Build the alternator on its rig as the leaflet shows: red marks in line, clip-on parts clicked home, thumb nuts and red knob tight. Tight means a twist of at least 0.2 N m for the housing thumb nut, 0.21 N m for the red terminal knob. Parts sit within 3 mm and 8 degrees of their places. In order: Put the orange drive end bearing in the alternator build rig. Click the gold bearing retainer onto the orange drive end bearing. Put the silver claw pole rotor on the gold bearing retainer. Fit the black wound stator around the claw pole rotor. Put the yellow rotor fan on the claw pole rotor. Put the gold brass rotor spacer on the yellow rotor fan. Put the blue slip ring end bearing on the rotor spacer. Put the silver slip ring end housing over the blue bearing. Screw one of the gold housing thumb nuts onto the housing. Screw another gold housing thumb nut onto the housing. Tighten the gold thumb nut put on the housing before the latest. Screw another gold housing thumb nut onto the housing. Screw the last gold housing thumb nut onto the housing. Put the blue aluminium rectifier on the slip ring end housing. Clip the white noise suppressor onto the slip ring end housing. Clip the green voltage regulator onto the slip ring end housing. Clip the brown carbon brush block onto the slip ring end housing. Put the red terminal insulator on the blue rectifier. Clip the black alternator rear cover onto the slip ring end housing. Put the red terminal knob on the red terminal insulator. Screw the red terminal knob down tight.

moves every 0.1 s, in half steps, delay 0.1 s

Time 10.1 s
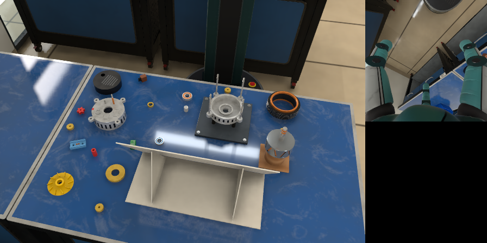C552 R438677606500600500495500400148t500416653i573542653m427542653e499641590

hold
R507506486500494500500t500506500i495497500m505497500
R521518461500482500500t500512500i490494500m510494500
R536532433500468500500t500511500i490494500m510494500
R549542410500458500500t500508500i491495500m509495500
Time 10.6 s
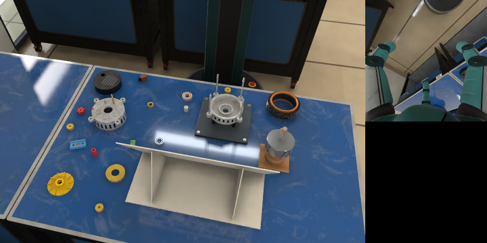C552 R441680601500600500503500400133t500425653i565537653m435537653e502644589

R556548396500452500500t500506500i491495500m509495500
R558550392500450500500t500505500i491495500m509495500
R557550394500450500500t500506500i491495500m509495500
R557552394498450499500t500507500i491495500m509495500
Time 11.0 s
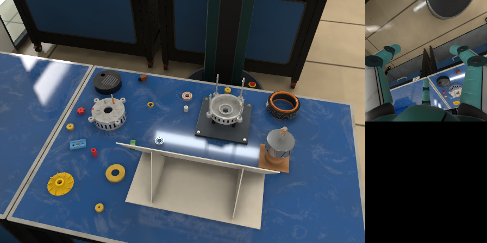C552 R452690579500600501538501407111t500433653i554531653m446531653e516653581

R556550396498450499500t500508500i490494500m510494500
R556550396498450499500t500508500i490494500m510494500
R557550394499450502500t500508500i490494500m510494500
R557550394497450501500t500508500i490494500m510494500
